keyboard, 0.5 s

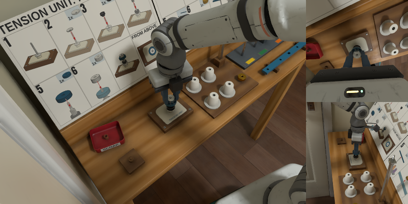R 20 585 452, 0 100 -1, 92 0 39, 24. Camera 676, -4 80 60, 100 6 0

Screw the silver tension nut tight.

> a1 e23 x8
